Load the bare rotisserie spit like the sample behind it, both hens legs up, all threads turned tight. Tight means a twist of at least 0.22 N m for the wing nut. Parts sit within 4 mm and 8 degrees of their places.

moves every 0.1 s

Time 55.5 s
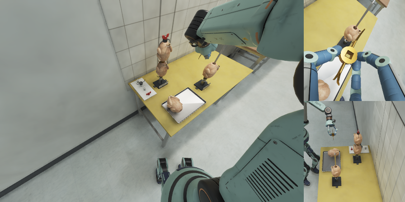C556 R576574380557561555570500428019t500466646i507507646m496507644e550510262 E500556

B514467500
B515466499
B515465499
B515466499
B514469499
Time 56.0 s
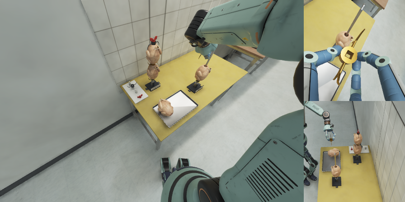C556 R576574380557561555570500428019t500466646i507507646m496507644e550510262 E500556

B512473500
B510477500
B508482500
B506487499
B503494500
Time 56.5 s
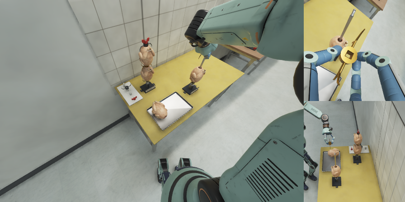C556 R576574380557561555570500428019t500466646i507507646m496507644e552510262 E500556

hold
hold
hold
hold
hold
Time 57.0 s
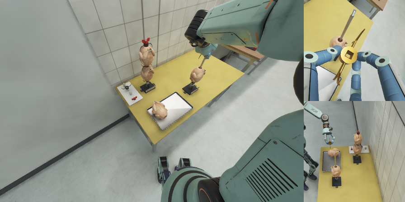C556 R576574380557561555570500428019t500466646i507507646m496507644e552510263 E500556

hold
R501499501
R506495509
R512491519
R519487529
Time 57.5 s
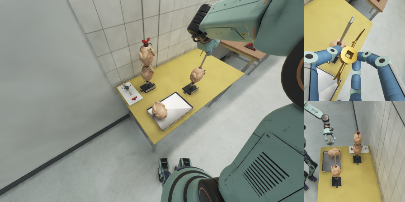C556 R580571386557561555570500428019t500466646i507507646m496507644e552511266 E500556

R522484533500499500500
R520485530
R515488523501498500500
R509493513
hold
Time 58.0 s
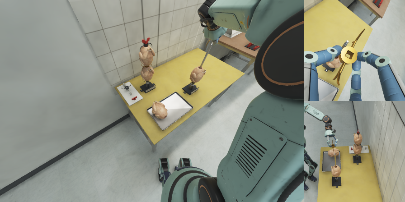C556 R588565398555561556571501430019t500466646i507507646m496507644e554516276 E500556

hold
hold
hold
R507500510500502501500
R514500520499504501500
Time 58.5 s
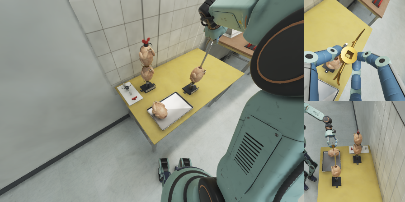C556 R590565401556562555570501428019t500466646i507507646m496507644e555518278 E500556

R517504525499504501500
R516508522500503501500
R511514513500502500500
R504520505500501500500
R500521501
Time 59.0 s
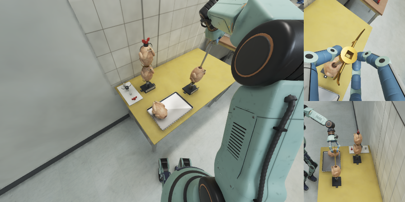C556 R596573408558563552566501425019t500466646i507507646m496507644e556525289 E500556

R500520500
R500518500
R500520499
R499523499
R499529499
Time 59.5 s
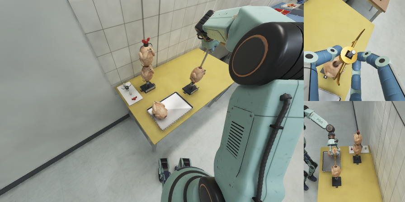C556 R596585408558563552566501425019t500466646i507507646m496507644e556527290 E500556

R500539500
R500548500
R500552500
R499551499
R499543499
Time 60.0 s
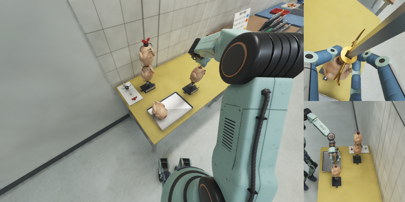C556 R596611408558563552566501425019t500466646i507507646m496508644e556532297 E500556

R500535500
R500526500
R500518499
R499509499
hold
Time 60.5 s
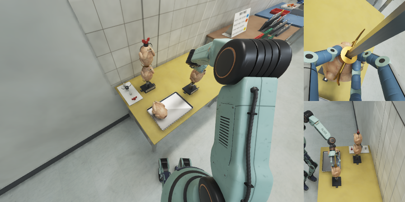C556 R596621408558563552566501425019t500466646i507507646m496508644e556537301 E500556

R500499500
hold
Rt500500501i492493495m503494498
Rt500500501i498497498m501498499
R499499499t500499500i502501500m499501500
Rt500500499i504503501m497503500
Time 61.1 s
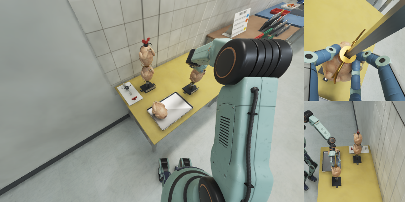C556 R596621408558563552566501425022t500462648i508507646m494507645e556537301 E500556

Rt500498499i505503501m496503500
Rt500484499i526514500m472514500
Rt500473499i534518500m462518501
Rt500466500i540521500m453523501
Rt500469500i538520500m444527498
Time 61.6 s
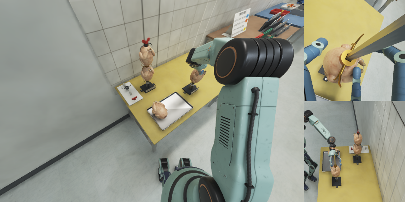C556 R595619409558562552566501425088t500431647i546527648m473521645e556537301 E500556

Rt500482500i528515500m438530492
Ri519511499m434532486
Rt500498500m434531481
Ri504502499m431532473
Rm428533466
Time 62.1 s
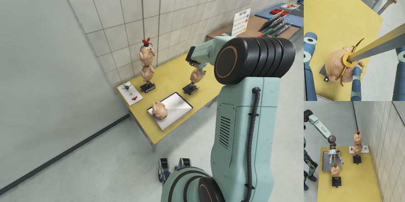C556 R595617409558562553567501426122t500417647i571541647m467526655e556536300 E500556

Rm428533464
Rt500501500m428532464
hold
Rm428531464
hold
Rm428530464
Rm427530464
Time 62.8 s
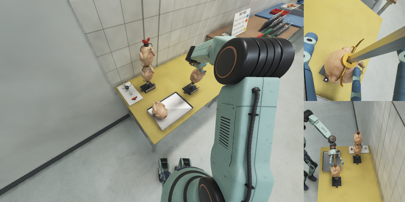C556 R595616410559561553567500426122t500418647i571541647m466526655e556536300 E500556

Rm427529464
hold
Rm427529464
Rm426528464
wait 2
Rm426527464
hold
Rm425526463
R501516494
R495509488m425526463
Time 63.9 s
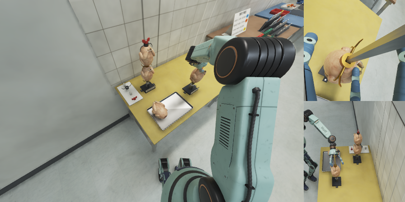C556 R595616409559561553567500426122t500418647i571541647m463524655e556536300 E500556

R486502481499499502500m426525463
R478497472498494501500m428527462
R474496466496488500500m431531462
R476501465493481498500m447538468
R483504478493475496500m514504507
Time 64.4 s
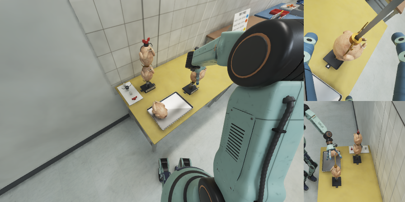C556 R584613397548561563582494443142t500418647i571541647m394546624e554525289 E500556

R487513484491472497500m531496521
R486514484490471498500m530494519
R485512482490471498500m518497509
R486511484491474498500
R490509490493481499500
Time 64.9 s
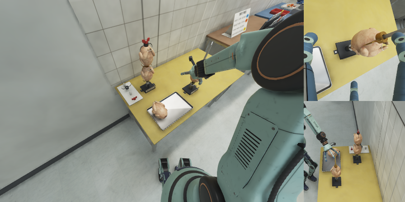C556 R576619390519570569598484489142t500418647i571541647m427541646e557519281 E500556

R495506494496488500500m502500501
R496505494497492501500
R496504495498493500500
R496503496499492500500
R496504496499492500500
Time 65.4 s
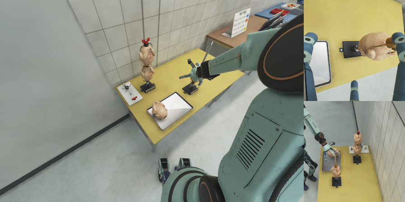C556 R573622387507574567598483508142t500418647i571541647m429541647e559518279 E500556

R496504496499492500500
R495504495499491500500
R490508490499484500500
R485512485498475500500
R482513483498470500500
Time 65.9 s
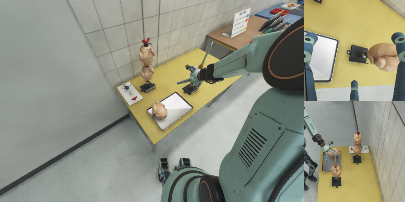C556 R566626381486576564590483540142t500418647i571541647m429541647e561519279 E500556

R481514483497468501500
R480513484495468501500
R481512485492470501500
R481513485490470499500
R481512486489470497500
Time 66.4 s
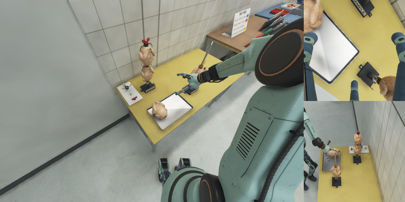C556 R555632372457581540557490582142t500418647i571541647m429541647e565523285 E500556

R481511488488471496500
R481511488487472494500
R480511488487472492500
R478511488488472490500
R477511489488473488500
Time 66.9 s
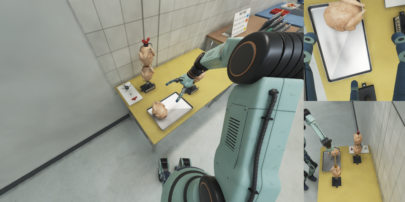C556 R543639363462592491501510600142t500418647i571541647m429541647e561532296 E500556

R476510489488474487500
R475511488488475486500
R473512487489476485500
R471511487490477484500
R468511487490477483500
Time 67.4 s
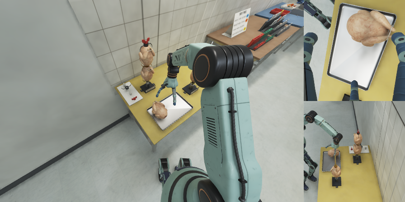C556 R529645355501592462463536586142t500418647i571541647m429541647e545543305 E500556

R468512488492479485500
R469511488494482487500
R473509489496486490500
R476508491498490494500
R485505494499494497500
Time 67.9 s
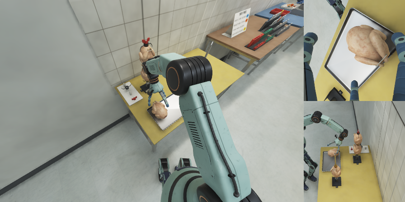C556 R515650349529586459450551570142t500418647i571541647m429541647e528552307 E500556

hold
hold
R500500500
hold
hold
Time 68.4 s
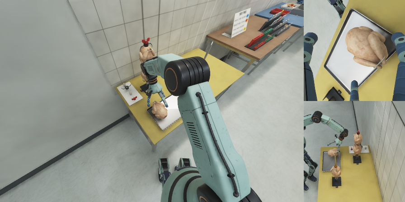C556 R515651349530586459449551569142t500418647i571541647m429541647e526553307 E500556

R501510498
R503521496
R503528494
R503530493499501500500
R503532492
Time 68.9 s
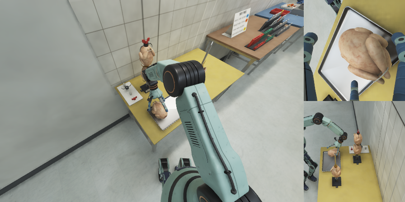C556 R516663346530585457450552569142t500418647i571541647m429541647e526557309 E500556

R503531493
R502528494
R502523495501501500500
R501513497
R500504498500500500500
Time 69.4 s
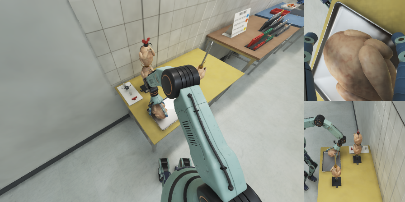C556 R517675344530586457451552570142t500418647i571541647m429541647e525563311 E500556

R500500500
hold
R500500500t500505500i496498500m504497500
hold
Ri496498500m504498500
Rt500503500i500500501m504498500
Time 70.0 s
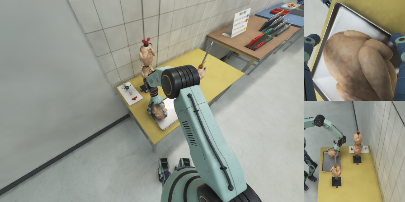C556 R517675343530585457451552570139t500423647i569540646m434538647e525563311 E500556

Rt500503500m504498500
hold
Rt500502500m503498500
Rt500502500m503498500
Rt500502500i501501500m503498500
Rt500499500i498499501
Rt500506502i487493504m511494502
Rt500516502i475486505m522487502
